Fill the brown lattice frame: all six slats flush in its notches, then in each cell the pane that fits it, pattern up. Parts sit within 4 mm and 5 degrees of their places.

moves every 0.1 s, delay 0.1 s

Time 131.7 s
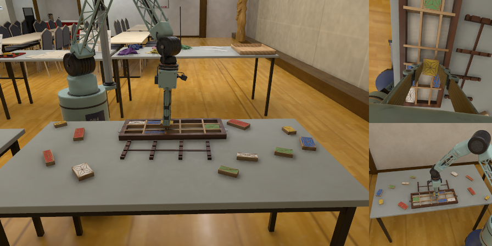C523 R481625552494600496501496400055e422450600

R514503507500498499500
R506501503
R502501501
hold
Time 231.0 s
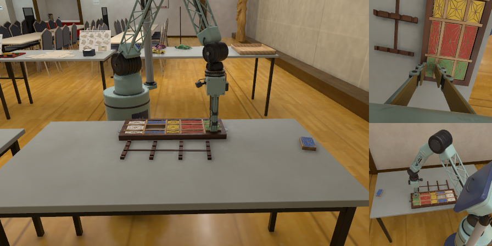C523 R533630542501600499498501600031e482450590

R500503500500500501510
R500501500500500500509
hold
hold
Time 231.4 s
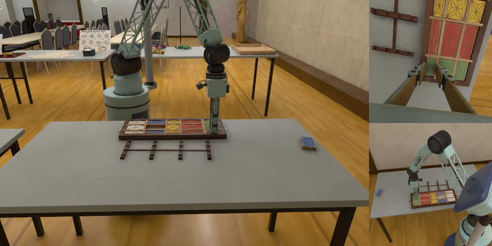C523 R533631542500600500498500600041e483450590

hold
hold
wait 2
R500496500
R502492500500499500530
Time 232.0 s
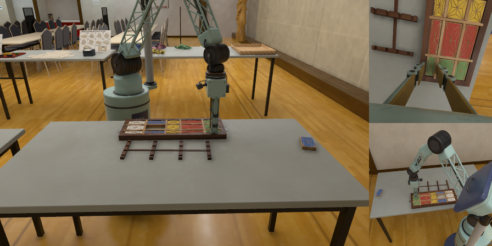C523 R533630542500600499498501600040e483450590

R511491497500495500500
R523494494500491500500
R537496491500487501500
R546495489500484501500
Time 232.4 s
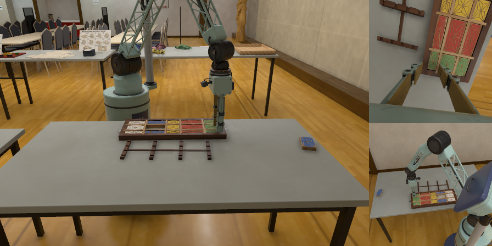C523 R543627540500600499485501599071e486452591

R549496488500483500500
R549498488500482499500
R550499487500482498500
R551500487500482498500
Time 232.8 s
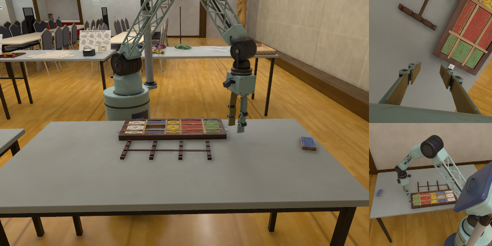C523 R565625534499600501459499591070e498461588

R549500488499482498500
R550501488499482498500
R550500488499482498500
R550501487499482498500
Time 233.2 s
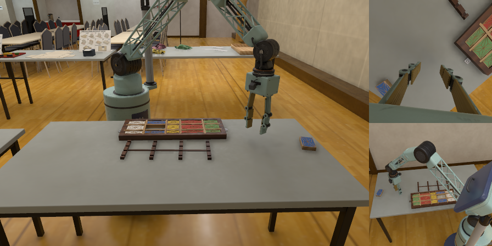C523 R586625529498600501436498577070e510472586

R550500487499482498500
R550501487499482498500
R550502487499482498500
R550502487499482498500
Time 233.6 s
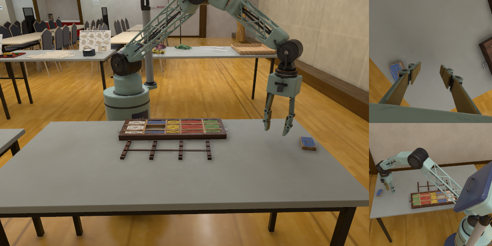C523 R605625525498600501419498559070e519483584

R550504488499482498500
R549504488499483497500
R544506488499485497500
R537506490499487498500
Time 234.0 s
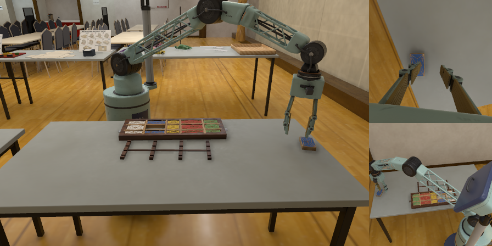C523 R628626519498600501406498533070e534508580

R527505493499490498500
R517504495499494498500
R508502496
hold
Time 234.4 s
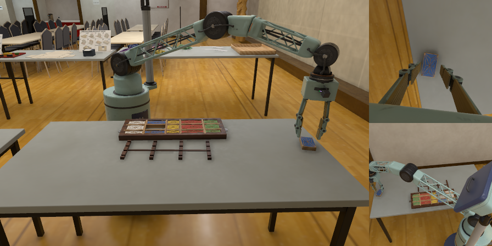C523 R637628517499600500403499523070e539520578

hold
R500499500
hold
hold
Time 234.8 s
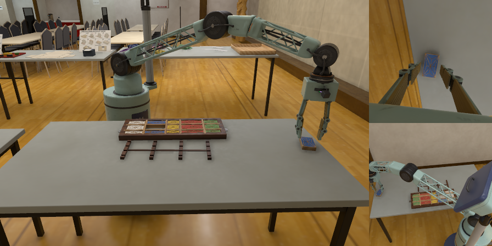C523 R637628517500600500403500523070e539519578

hold
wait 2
R500504501
R500510502500501500500
R500513501
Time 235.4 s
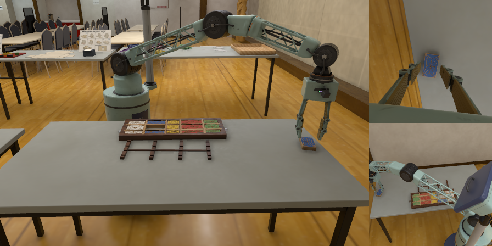C523 R637628517500600500403500523070e539519578

R500512500
R500508500
R500505500
R500503500
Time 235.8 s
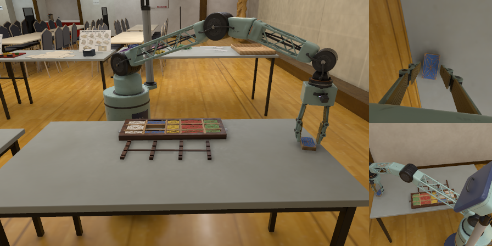C523 R637633517500600500403500524070e540521578

hold
R500500500
R500499500500500500475
hold
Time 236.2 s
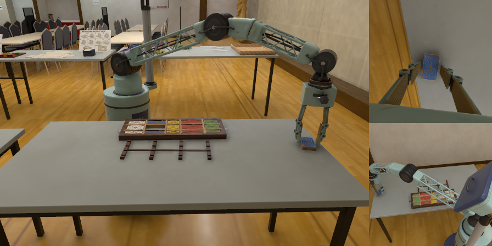C523 R637634517500600500403500524070e540521578

hold
hold
hold
hold
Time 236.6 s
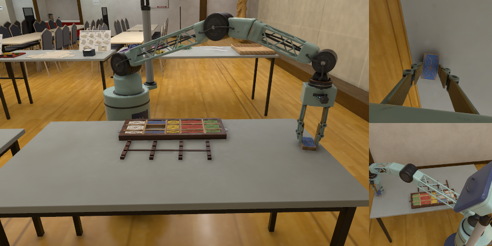C523 R637634517500600500403500524056e540521578

hold
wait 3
R499501500
hold
hold
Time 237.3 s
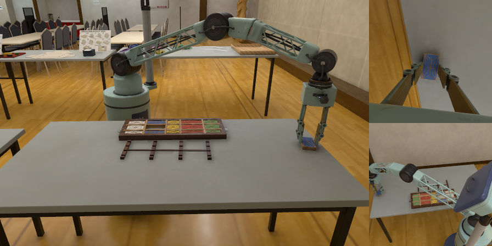C523 R637634517500600500403500524055e539521578

hold
R500494500
R500486500
R500477500
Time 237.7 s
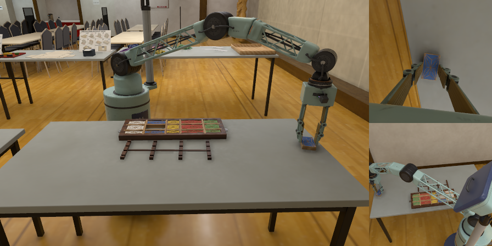C523 R637631517500600500403500524055e539519578

R498474501
R488482503500503500500
R476492505500505500500
R462497508501508500500
